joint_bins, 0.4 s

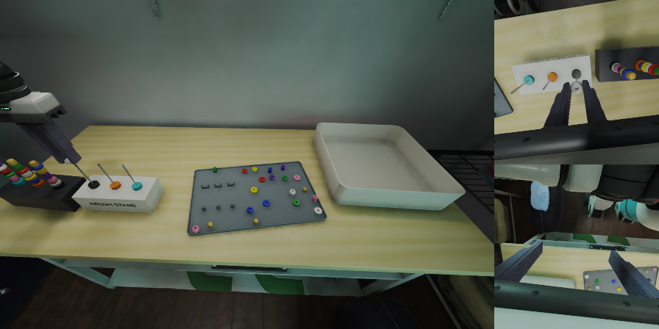R joints 157 70 -98 129 -34 115 -109, 201 -280 355, 0 0 -100, 0 100 0, 128. L joints 113 72 -103 79 95 -100 11, 452 518 189, 0 0 -100, -8 100 0, 23. Torso joints 333. Base. Camera 152 9 506, 71 8 -70, 11 -99 0

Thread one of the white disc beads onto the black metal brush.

128 128 128 128 128 128 128 255 110 133 125 135 126 149 130 0 128 128 128 128
